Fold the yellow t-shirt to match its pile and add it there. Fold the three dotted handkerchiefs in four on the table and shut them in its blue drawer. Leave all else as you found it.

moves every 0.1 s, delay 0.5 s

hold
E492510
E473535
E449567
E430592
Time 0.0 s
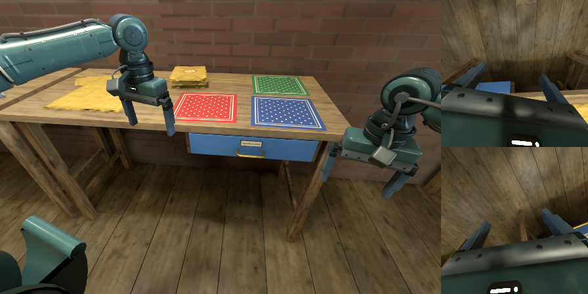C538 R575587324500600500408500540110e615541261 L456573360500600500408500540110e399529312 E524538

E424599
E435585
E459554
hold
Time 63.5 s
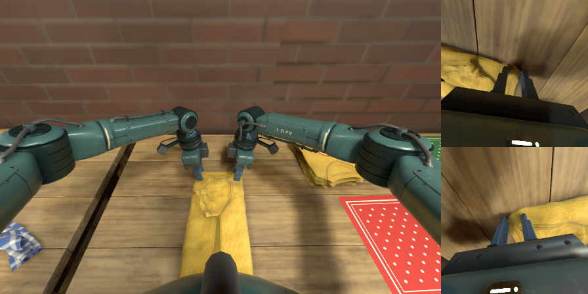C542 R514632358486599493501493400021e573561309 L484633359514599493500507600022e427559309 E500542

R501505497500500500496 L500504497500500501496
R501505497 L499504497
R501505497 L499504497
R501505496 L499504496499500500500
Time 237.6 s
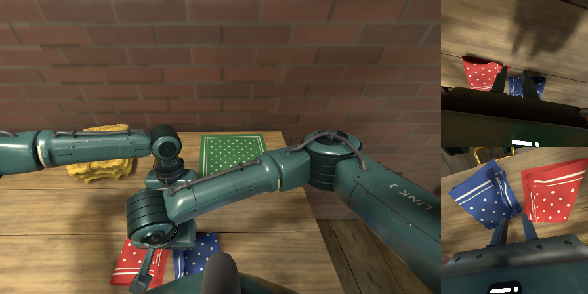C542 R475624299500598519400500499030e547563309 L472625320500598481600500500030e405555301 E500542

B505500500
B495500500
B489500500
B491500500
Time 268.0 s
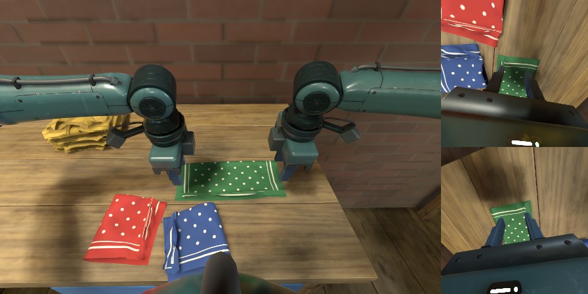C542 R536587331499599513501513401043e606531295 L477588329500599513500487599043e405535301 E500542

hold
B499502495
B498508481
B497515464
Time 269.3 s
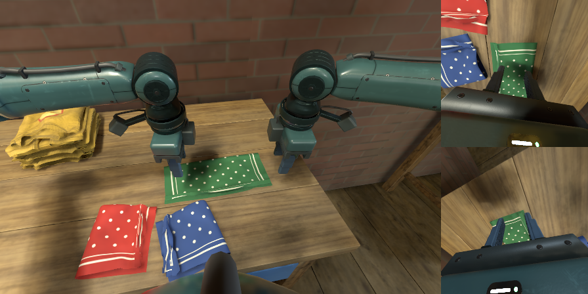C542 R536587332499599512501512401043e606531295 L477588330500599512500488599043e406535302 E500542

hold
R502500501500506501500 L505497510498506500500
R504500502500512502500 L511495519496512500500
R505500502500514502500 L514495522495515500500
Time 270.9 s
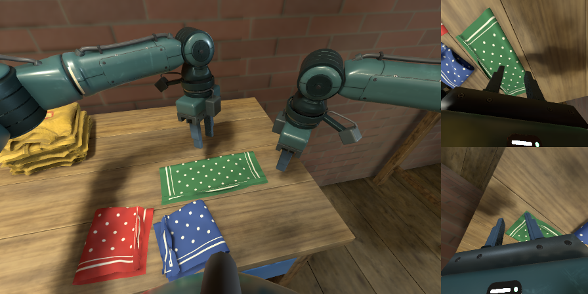C542 R539587333497599513449510415043e608533294 L492585349503600493551504586043e429537310 E500542

R495503499501515502500 L518504503499515497500
R493504499501514502500 L518505504499515497500
R492506499500514503500 L519507504499515497500
R491507498500515503500 L519508503499514498500
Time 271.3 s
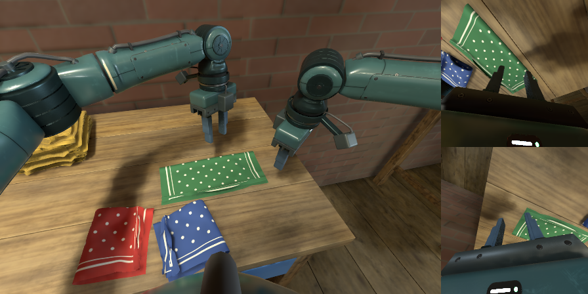C542 R538587333497599514431508428043e608532294 L500585352502599488569507572043e440537312 E500542

R490506498501515503500 L519509503500514498500
R489507498501515502500 L519510503500515497500
R489508498501515502500 L520511503499515497500
R488508497501514503500 L520511503499515497500
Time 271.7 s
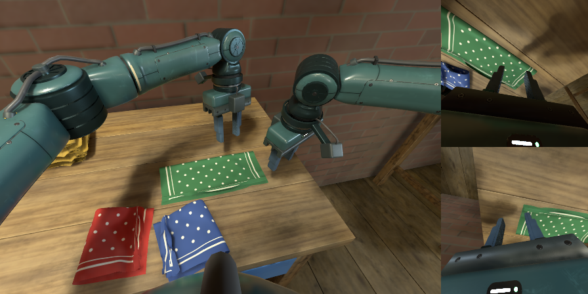C542 R535589333496599516416505446043e607533295 L508587353504599485584505554043e450538312 E500542

R488507497501513503500 L519510502499514498500
R492504499500508502500 L512507501500508499500
R497502499
R500500500500501500500
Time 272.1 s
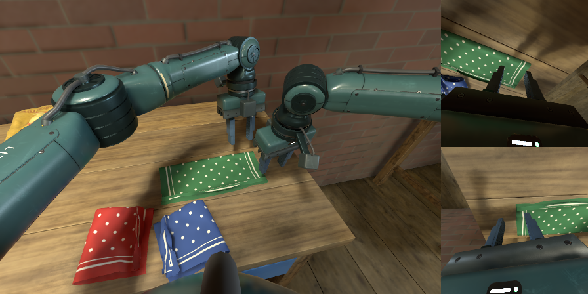C542 R530593332496598518405502469043e603534298 L518592355504598482595502531043e463541310 E500542

R500500500e499495500
Re499496500
hold
L500500500
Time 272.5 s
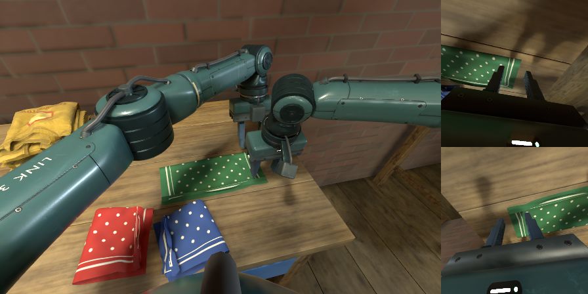C542 R527595331496598518402500479043e601535299 L522595355504598481598500521043e473542307 E500542

R500503502 L500504499
R500507504 L500509497
R500509504 L501510497
R500509504 L500509498
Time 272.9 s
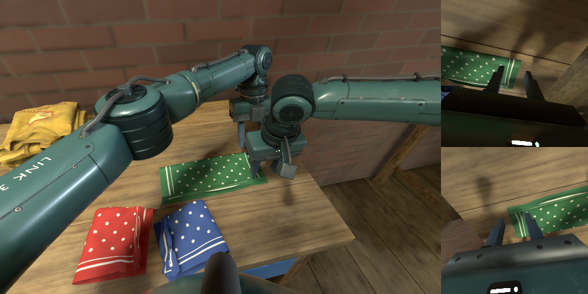C542 R527595331496598519402500480043e601534299 L522595355504598482598500521043e473542307 E500542

R500508503 L500508498
R500507502 L500508499
R500507501 L501507499
R500507500 L501507500
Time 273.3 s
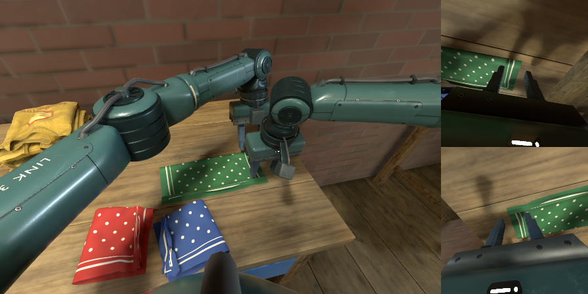C542 R527597332496598519402500480043e601536300 L522597354504598482598500521043e471544307 E500542

R500506500 L500507500
R500505500 L500506500
R500505500 L500505500
R500505500 L500504500
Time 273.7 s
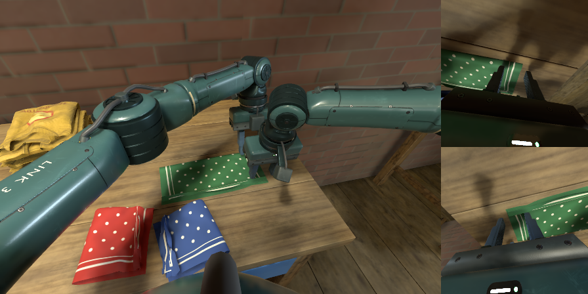C542 R527600334496598519402500480043e600537300 L522601354504598482598500521043e470546308 E500542

R500504499 L500504500
hold
hold
R499504500499499499496 L499504500499500499495
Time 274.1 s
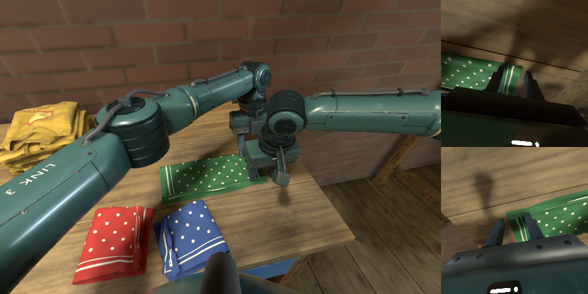C542 R527603334496598519402500480042e600539301 L522603354504598482598500521043e471547308 E500542

R498504499500499499491 L498504499499500499491
R498504499 L497504499
R499504499499500499495 L498504499500500500495
R498504499
R498504500500500500496 L498504500499500499495
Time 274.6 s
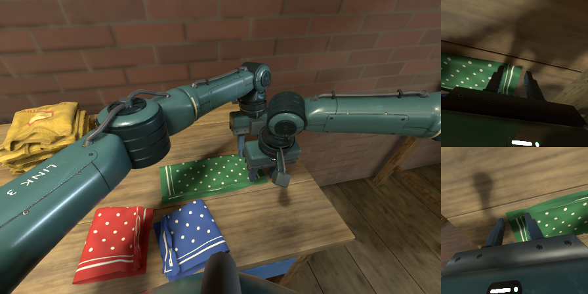C542 R527603334496598519402500479042e600539301 L522604354503598482598501521043e471547308 E500542

R498504499500500500500 L497504500e493499501
R498504499499500499495 L497504500500500499496
L497504499500500500500
R498503500500500500495 L497504499499500500495
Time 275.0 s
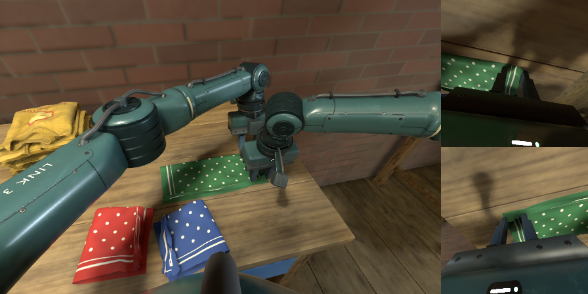C542 R526603333496598519402500479028e599539301 L521603354503598482598501521028e469548308 E500542

R497503499500500500500 L497504500
R498503499500500499496 L497504500500500500496
R497503499 L496504499
R498503500500500500497 L497504499500500500497
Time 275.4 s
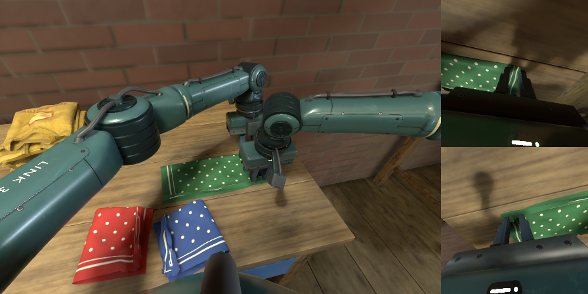C542 R525603333496598519402500479019e598539302 L520604354504598482598500521019e466547309 E500542

R498503500 L497504500
R498503500499500500495 L497504500499500500495
R498503499
R498503499 L497504499
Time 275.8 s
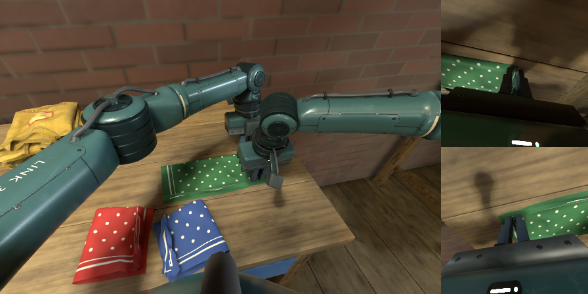C542 R524603333496598519402500479009e597539302 L519604353504598482598500521010e464547310 E500542

L497504499
R499503500
hold
hold
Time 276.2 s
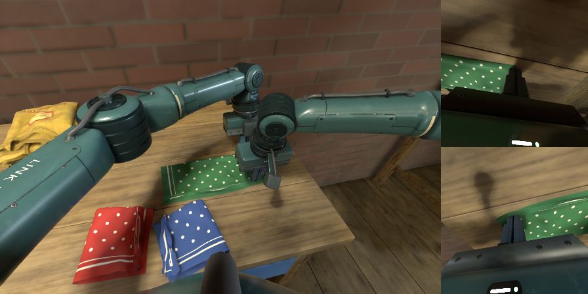C542 R522603333496598519402500479002e597539303 L518604353504598481598500520002e463547310 E500542

hold
R499502500 L498503500
R496495499500500499500 L495496499500499499500
R493488498501500498500 L492488497500499498500
R490485497501500497500 L490484497500499498500
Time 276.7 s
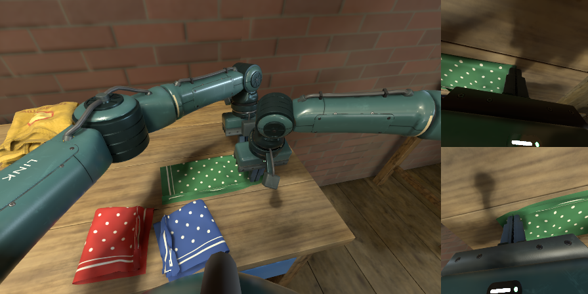C542 R522603333496598519402500479002e596539303 L517604353504598482598500520002e462547310 E500542

R490486497 L489485497500499498500
R489487498500500498500e486487505 L488486497500499498500
R488486498501499498500e485488505 L488486497500499498500
R487486497501499497500e486491505 L487486496501499497500
R487486496e484492505 L487486496
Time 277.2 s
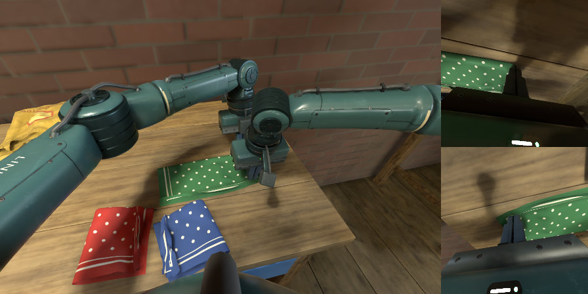C542 R519599331498598519402503479002e593537304 L514599352506598482598498522002e455546311 E500542

R487485496500500498500e484490504 L486485496500500498500
R487485497501500498500 L486484496500499498500
R485485497501499498500 L485484496500499498500
R485485496501499498500 L484484496500499498500
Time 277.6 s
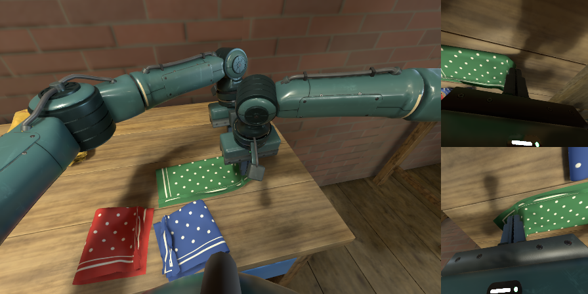C542 R514593330501598520403506478002e587532306 L509593350510598483597494523002e445543312 E500542

R485485496501500497500 L484485496500499498500e480491497
R484485496 L484485496501499497500
R484486496500500498500 L484486496
R485488496500499498500 L483487496500500498500
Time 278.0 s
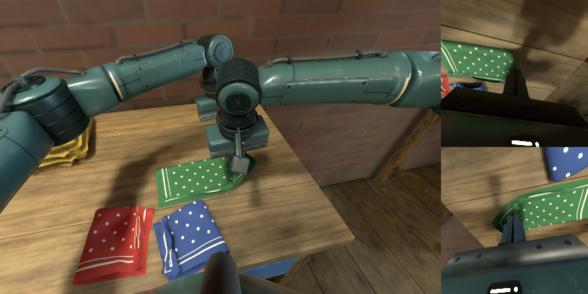C542 R507585328504598521403509477002e580528308 L502585348513598484597491524002e436541312 E500542

R485491496501499498500 L483490496500499498500
R484494496501500498500 L483493495500499498500
R484499496501500497500 L483498495500499498500
R484504496 L484504496500499497500
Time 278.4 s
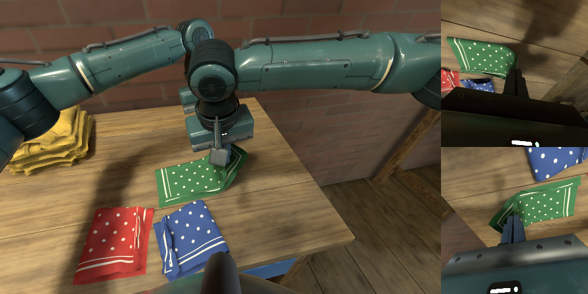C542 R500579326508597522404513477002e572524309 L495579346517597485596487525002e427538310 E500542

R484508496501499498500 L484509496
R484511496501499498500 L483511496501499498500
R484513495500499498500 L483513496501499498500
R484513495500500498500e480502499 L484514496500499498500
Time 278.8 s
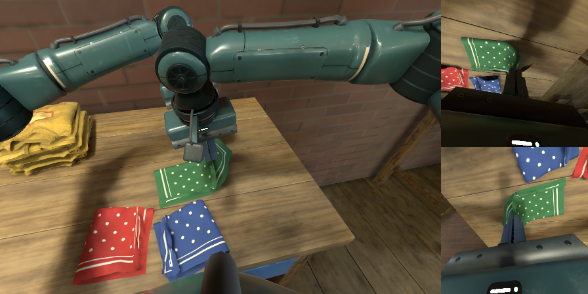C542 R494577325511597523404516477002e563522309 L488576344520597486595484526002e418538308 E500542

R485514496501500498500 L484515496500499498500
R485514496501499498500 L484515495501499497500e481506489
R486515496501499498500 L485515495
R486514496501500498500 L486515496500499498500
